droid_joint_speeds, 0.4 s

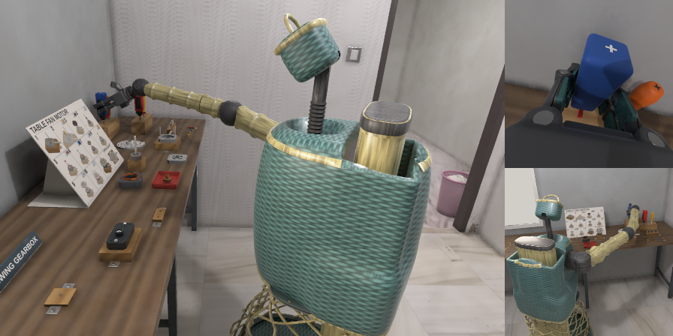R joints 95 30 94 38 112 39 -28, 1200 -339 957, 80 37 -47, 42 -91 1, 41. Torso joints 423. Base. Camera -164 948 1397, 36 -85 -38, -91 -41 6

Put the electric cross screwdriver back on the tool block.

[0.00, -0.01, 0.00, -0.01, -0.01, 0.00, 0.00, 0.45, 0.000, 0.000, 0.000, 0.000]
